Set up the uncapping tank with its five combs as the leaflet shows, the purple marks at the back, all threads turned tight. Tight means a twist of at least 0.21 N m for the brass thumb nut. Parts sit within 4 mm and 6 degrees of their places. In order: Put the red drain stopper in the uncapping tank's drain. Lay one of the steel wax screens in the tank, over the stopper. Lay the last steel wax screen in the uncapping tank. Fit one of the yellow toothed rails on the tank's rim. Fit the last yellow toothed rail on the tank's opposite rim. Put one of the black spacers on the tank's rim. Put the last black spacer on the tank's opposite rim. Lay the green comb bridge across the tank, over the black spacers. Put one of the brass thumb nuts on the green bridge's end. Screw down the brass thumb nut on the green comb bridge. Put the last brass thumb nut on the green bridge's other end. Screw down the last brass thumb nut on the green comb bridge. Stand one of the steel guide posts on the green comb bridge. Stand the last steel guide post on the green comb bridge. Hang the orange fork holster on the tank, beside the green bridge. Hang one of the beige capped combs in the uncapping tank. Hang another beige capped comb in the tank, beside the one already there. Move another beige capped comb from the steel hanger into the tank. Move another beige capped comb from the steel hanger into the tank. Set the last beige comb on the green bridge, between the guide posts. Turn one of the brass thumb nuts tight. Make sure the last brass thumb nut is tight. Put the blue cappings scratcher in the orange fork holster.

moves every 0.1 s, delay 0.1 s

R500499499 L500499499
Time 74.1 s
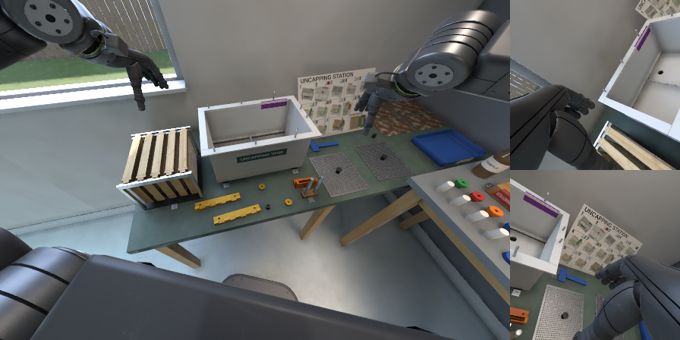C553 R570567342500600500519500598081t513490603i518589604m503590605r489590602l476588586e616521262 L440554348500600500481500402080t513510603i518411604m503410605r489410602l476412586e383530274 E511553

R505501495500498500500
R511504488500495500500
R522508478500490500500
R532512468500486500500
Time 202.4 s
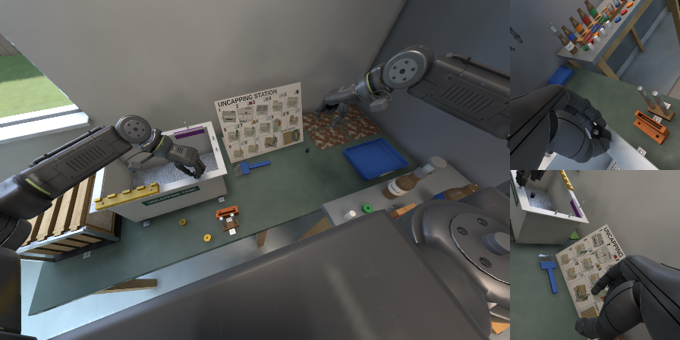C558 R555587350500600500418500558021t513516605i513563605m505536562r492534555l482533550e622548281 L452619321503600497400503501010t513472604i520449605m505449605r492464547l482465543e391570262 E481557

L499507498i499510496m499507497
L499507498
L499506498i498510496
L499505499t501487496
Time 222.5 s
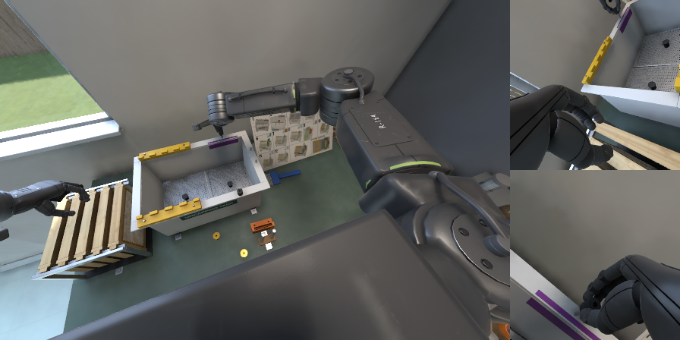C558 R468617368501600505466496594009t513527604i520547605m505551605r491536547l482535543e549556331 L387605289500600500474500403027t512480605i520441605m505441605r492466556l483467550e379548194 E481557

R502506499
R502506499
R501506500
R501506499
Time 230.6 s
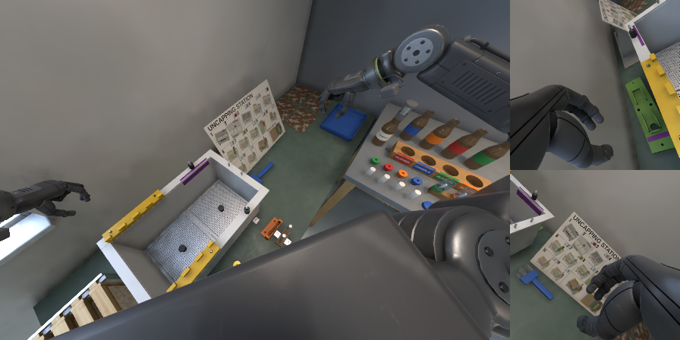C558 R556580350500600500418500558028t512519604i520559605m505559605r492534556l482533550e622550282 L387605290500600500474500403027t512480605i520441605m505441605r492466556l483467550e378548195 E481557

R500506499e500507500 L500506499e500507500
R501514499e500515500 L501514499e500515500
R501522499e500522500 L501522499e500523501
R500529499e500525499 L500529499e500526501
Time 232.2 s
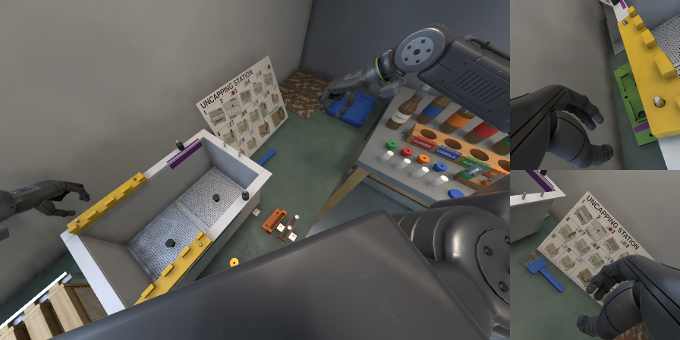C557 R555580350500600500418500558028t512519604i520559605m505559605r492534556l482533550e622549282 L387605290500600500474500403027t512480605i520441605m505441605r492466556l483467550e378548195 E481557

hold
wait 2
Re500501500 Le500496501
hold
Re500501500 Le500493502
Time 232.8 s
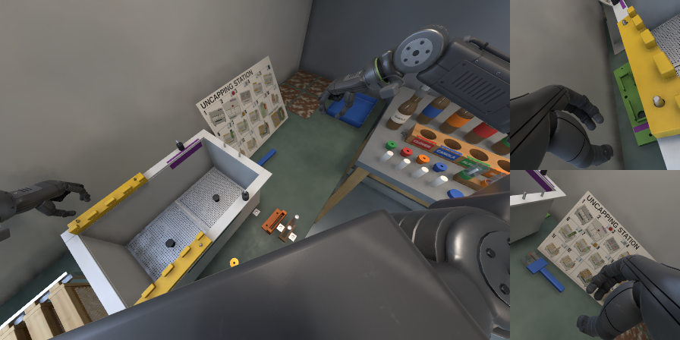C557 R556580350500600500418500558028t512519604i520559605m505559605r492534556l482533550e622550282 L387606290500600500474500403027t512480605i520441605m505441605r492466556l483467550e378548195 E481557

hold
hold
hold
hold
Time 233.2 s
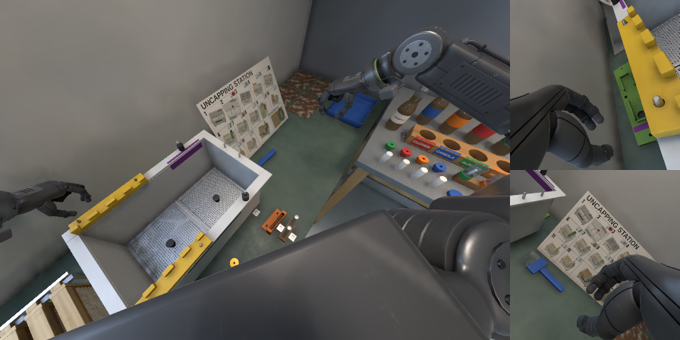C558 R556580350500600500418500558028t512519604i520559605m505559605r492534556l482533550e622550282 L387606290500600500474500403027t512480605i520441605m505441605r492466556l483467550e378547195 E481557

L504504501504503498500t500497500i500502500m500503500
L508508503507506495500i500501500m500501500
L511513505511509493500t501492498i499503499m500503499r500500499l500500499
L513516506514510491500t500499500i500501500m500501500r499500500l500501500
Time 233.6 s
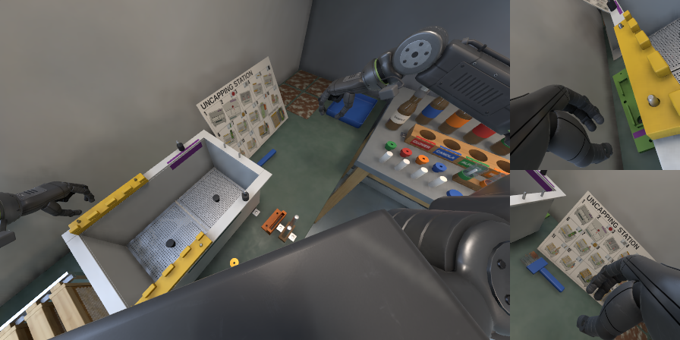C557 R556580350500600500418500558028t512519604i520559605m505559605r492534556l482533550e622550282 L389608291505600507468508405021t513477604i520442605m505443605r492466555l483467550e378547195 E481557

L514518507515511490500t500496499i500502500m500503499r500500499l500500499
L514519507516511490500t500502501i500500501m500501501r500500501l500500501
L514519507516511491500t500499500m500501500r500500501
L514519507516511491500t500493498i500503499m500503499r500500499l500500499
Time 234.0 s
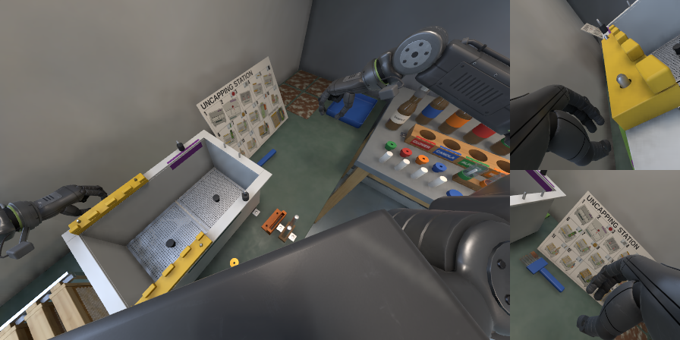C557 R556580350500600500418500558028t512519604i520559605m505559605r492534556l482533550e622550282 L395615294519595524458530414019t513475604i520443606m505444605r492466556l482467550e377551198 E481557

L514520508514511492500t500502500i500501500m501500500r500500499l500501500e498521515
Re500499500 L512523508512509493500m500499501r500499500l500500501e498527515
L508528508505506496500r500500501l500500501e503542508
L505533508497503499500
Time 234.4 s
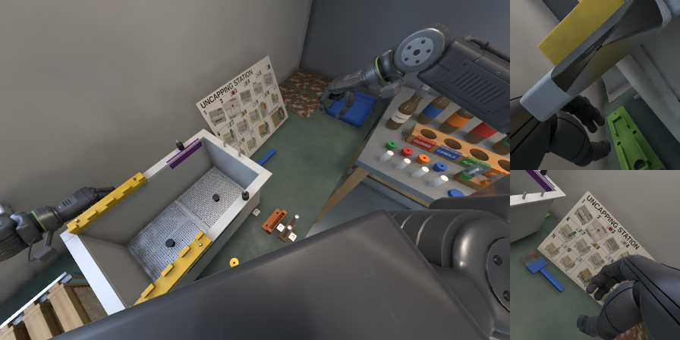C558 R556580350500600500418500558028t512519604i520559605m505559605r492534556l482533550e622550282 L400622298531589534452545425019t513476604i520444605m505444606r492466555l482467550e377559202 E481557

L503536510490501502500
L504535513487500504500
L505528514487500504500
L504522512490499504500
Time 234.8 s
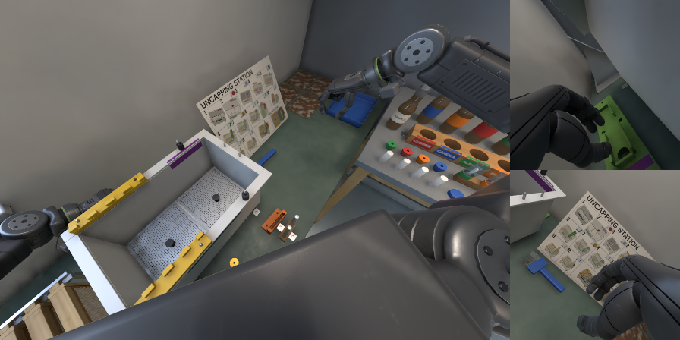C558 R556580350500600500418500558028t512519604i520559605m505559605r492534556l482533550e622549282 L401635302529593521450533420020t513477604i520444606m505444606r492466556l482467550e378572209 E481557

L502513507494499503500
hold
hold
hold
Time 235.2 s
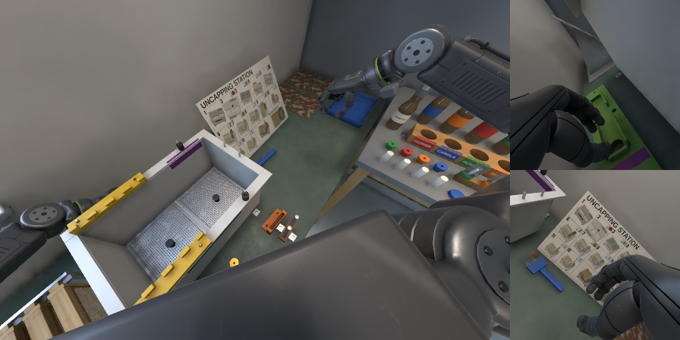C558 R556580350500600500418500558028t512519604i520559605m505559605r492534556l482533550e622549282 L401638304526595516450528418020t513477604i520444606m505444606r492466556l482467550e379574211 E481557

hold
L500507500497500500500t500498501i500503500m500503500
L500514500495500500500t500498500i500502500m500502499
L501519500494501500500t500493498i500504499m500504498r500500498l500500498
L500520500495501501500t500498500i500501500m500501500r500500499l501500500
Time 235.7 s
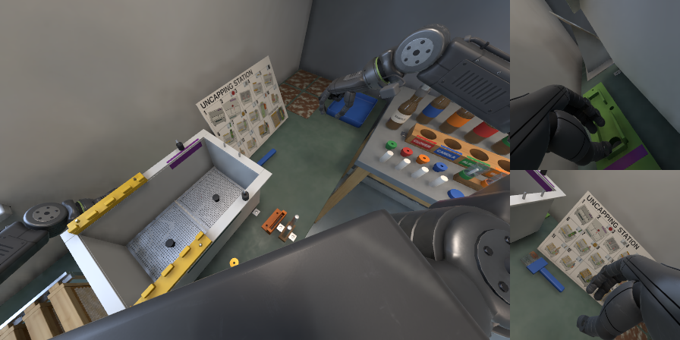C558 R556580350500600500418500558028t512519604i520559605m505559605r492534556l482533550e622549282 L401641304526596512450525417016t513476605i520446605m505447605r492466556l482467550e379576214 E481557

L500518499496501501500t500495499i500503499m500502500l500500499
L500514499t501492498i499504499m500504499r500500498l500499498
L500509499t500501500i500501500m501500500r500500501l500500501
Li500498501m500499501l500500501
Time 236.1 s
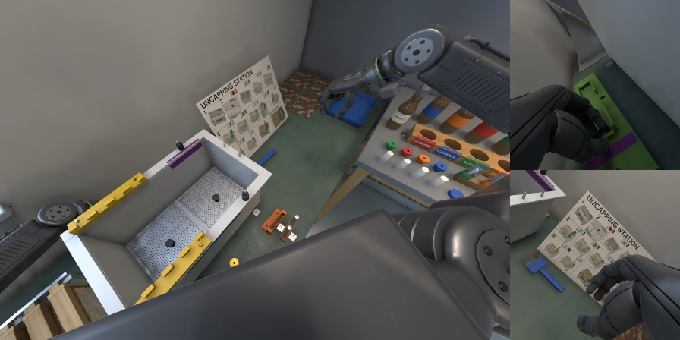C558 R556580350500600500418500558028t512519604i520559605m505559605r492534556l482533550e622549282 L401648304526596508449521417005t513468603i519450604m505450604r492466554l482467548e380580216 E481557

Lt499506502i501498501
hold
Lt500498501i500505500m500505500
L500500499t500497501
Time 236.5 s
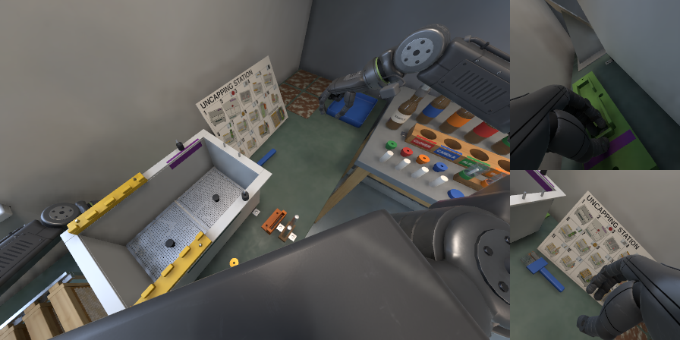C558 R555580350500600500418500558028t512519604i520559605m505559605r492534556l482533550e622549282 L401648304526596508449520417009t513471604i520449606m505449606r492466556l482467550e380580216 E481557

Lt500497501i500506500m500506500
Lt500495500i500506500m500506500
Lt499494500i500501500m500501500
Lt500495498i499503498m500502498
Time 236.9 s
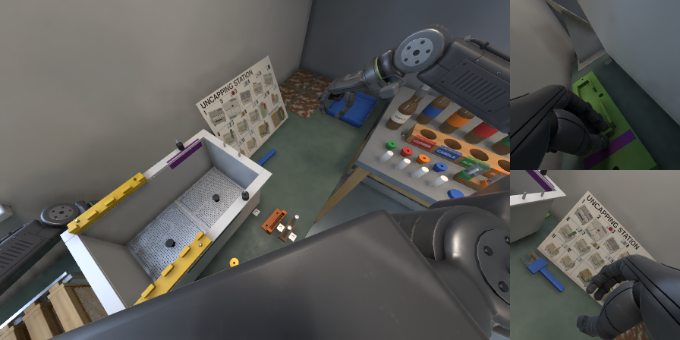C558 R555580350500600500418500558028t512519604i520559605m505559605r492534556l482533550e622549282 L401648304526596508449520417002t513468605i520454606m505454606r492466556l482467550e380580216 E481557

Lt500491496i499505497m500504497r500500498l501500499
Lt501488494i498507497m499507496l501500498
L496500497501500500500t501488495r500500497
L489499493501501502500l501500498
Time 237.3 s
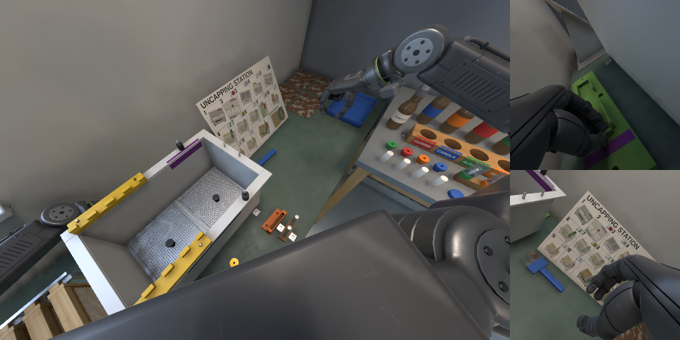C558 R556580350500600500418500558028t512519604i520559605m505559605r492534556l482533550e622549282 L401648304526596508449521417001t513467604i520454605m505454605r492466553l483467548e380580216 E481557

L481499488502503503500m500506497r500500498l500500498
L475499484503504504500r500500498l500500498
L472499481503504504500
L472499479503503504500t501491497i499506498m500505498r500500498l500500498e497489489
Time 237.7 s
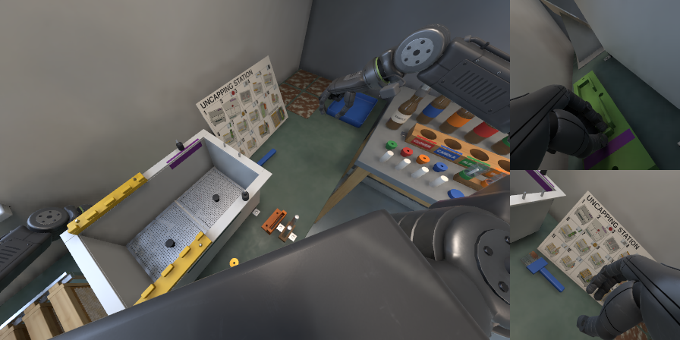C558 R556580350500600500418500558028t512519604i520559605m505559605r492534556l482533550e622549282 L393648299522597510444521420001t513467604i519454605m505454605r492467551l482467546e380578212 E481557

L473499478503502504500t501492497i500505498m500504498r500500498
L473500477503502505500t501492498r500500498l500499498
L474500476504502505500r500499498
L475500475504501505500
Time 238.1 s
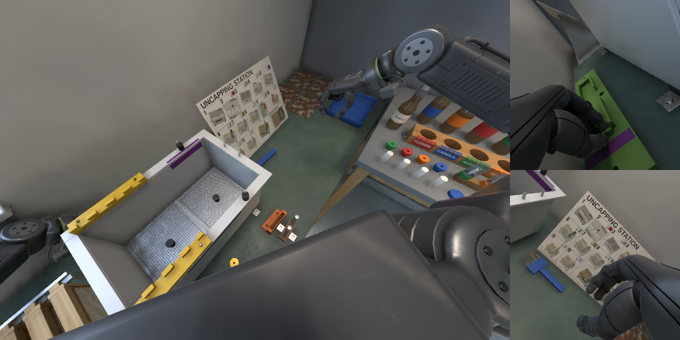C558 R556580350500600500418500558028t512519604i520559605m505559605r492534556l482533550e622549282 L383648291517598514441521422001t513467605i521454605m506454605r492466549l482466544e379574208 E481557

L476500474504500505500
L477500473503500505500m499506497r499499499l500499499
L478500472503500504500m499505497
L478500471503500504500t501491496i498506498m499506497
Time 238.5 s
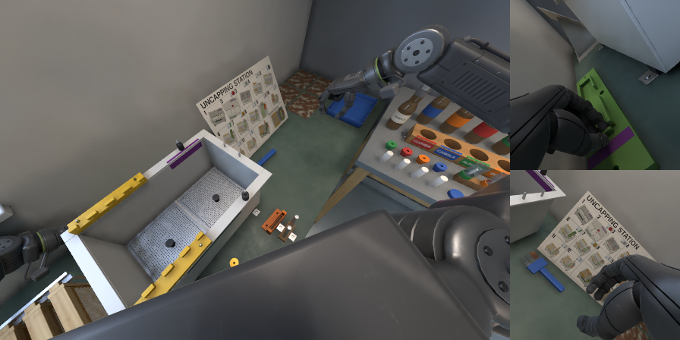C558 R556580350500600500418500558028t512519604i520559605m505559605r492534556l482533550e622549282 L374648282511598518440521423001t513467605i521454605m505453605r491465547l482465543e378569203 E481557

L479500472503499503500t501492497i498505498r500499499
L479500472m500505498r500499500
L479500472501500502500
L479500471501500502500
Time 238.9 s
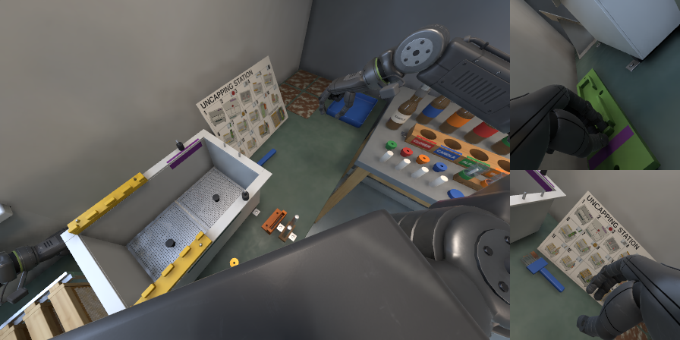C557 R556580350500600500418500558028t512519604i520559605m505559605r492534556l482533550e622549282 L367648272508598521440521423001t514467604i520453605m506454606r491464547l482465543e378564200 E481557

L479500471
L478500471501499502500
L478500472
L479500472501500502500t500492498
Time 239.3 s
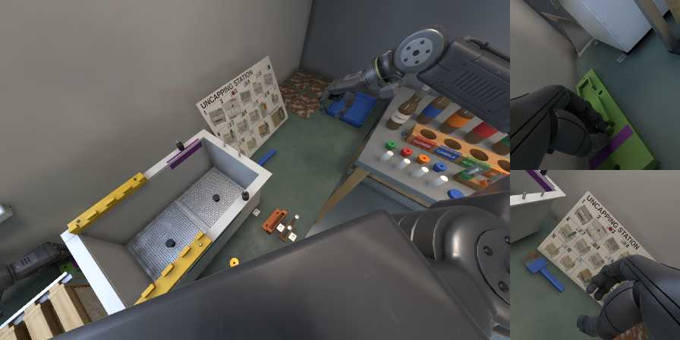C557 R556580350500600500418500558028t512519604i520559605m505559605r492534556l482533550e622549282 L359648262506597522440521423001t514467604i520453605m506454606r491464547l482465543e378561198 E481557

L479500472
L479500471501500501500
L481500473501499501500t500491496i499506498m499506497e505511490
L483500476t501489496e506513490
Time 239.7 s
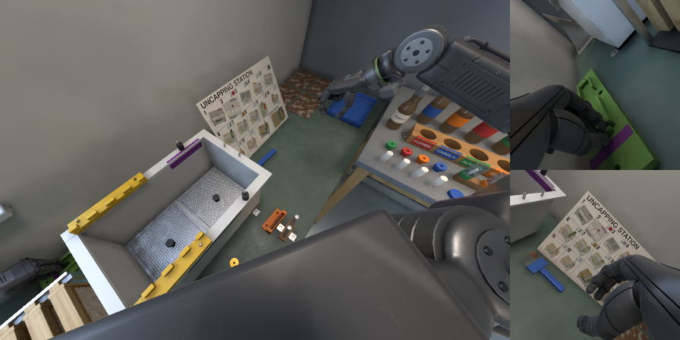C557 R556580350500600500418500558028t512519604i520559605m505559605r492534556l482533550e622549282 L351648252505597523439521423001t513467605i520453605m506454606r491464547l482465543e380564195 E481557

L488500482i499507498m499507497e505510493
L494500490500500501500m499507496e502506497
R501500499 L498500497t500491497i498506498m499506497r500499499
Lt500492497i498505498m500505497
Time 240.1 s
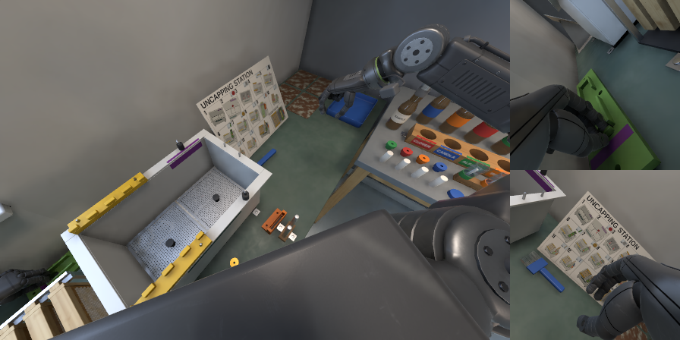C557 R555580350500600500418500558028t512519604i520559605m505559605r492534556l482533550e622549283 L348648248504597523440521423001t513467604i520454605m505454605r491464547l482465543e381566193 E481557

Lm500504498
Li499504499
Lt500496499i500502499m500502499
Lt500500501i500501500m499500500
Lt500501500i500499500m500499500
Lt500502500i500498500m500499500
Lt500503500i500498500m500498500
Lt500504500i500497500m500497500
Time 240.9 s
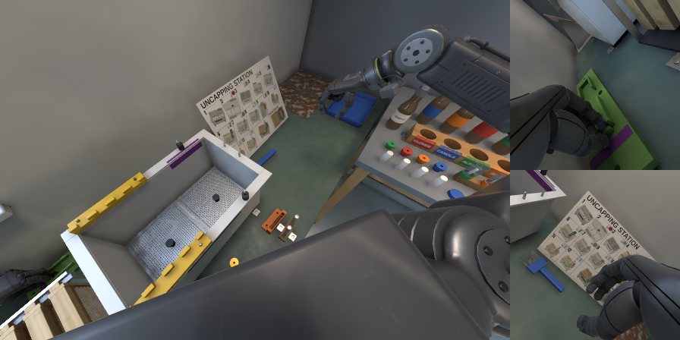C557 R556580350500600500418500558028t512519604i520559605m505559605r492534556l482533550e622549282 L348648248503597523440520423003t513468604i520452606m505452606r491463547l482465543e381566193 E481557

Lt500509500i500494500m500493500r500500502l500501503
Lt500510500r500502505
Lt500511501r500502506l500501505
Lt500509501r500501503
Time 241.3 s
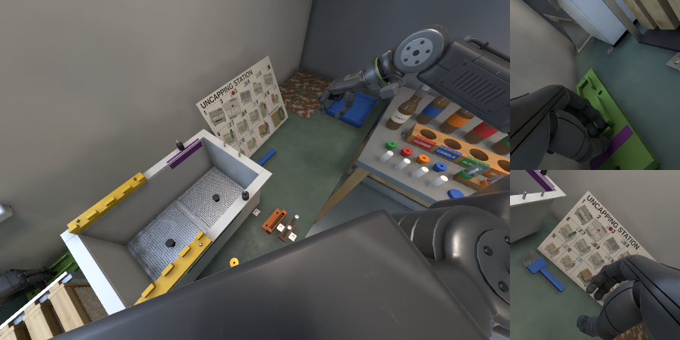C557 R556580350500600500418500558028t512519604i520559605m505559605r492534556l482533550e622549282 L348648248503597523440521423014t513473604i520446606m505446606r492465550l482466545e381566193 E481557

L500496498t500508501r500500502
L500487498t500508501r500500502l500500501e498486497
L503483502499496499500l500500501e499481493
L507484507497489496500t500498500e502485488
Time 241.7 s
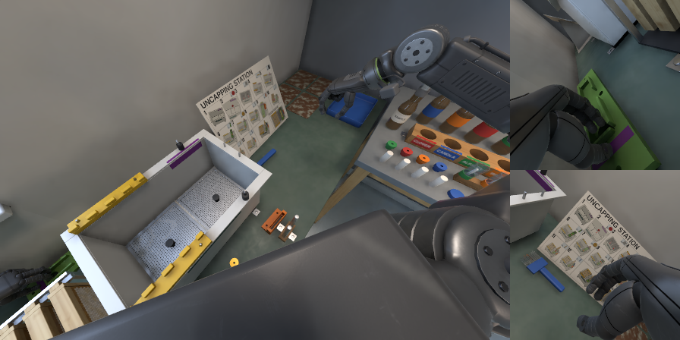C557 R556580350500600500418500558028t512519604i520559605m505559605r492534556l482533550e622549282 L348646248503597523440520423023t513481605i520445606m505445606r492465554l481466548e380562192 E481557

L511488511495483494500t500501500i500493500m500494500r500500501l501500501e507495481
L511492512494480493500t500507500i500488500m500488500e510503479
L511494513494479493500t500513500i500484500m500484500r500501501e511508479
L511495513494479493500t500517500i500483500m500483500l500501501e510508483
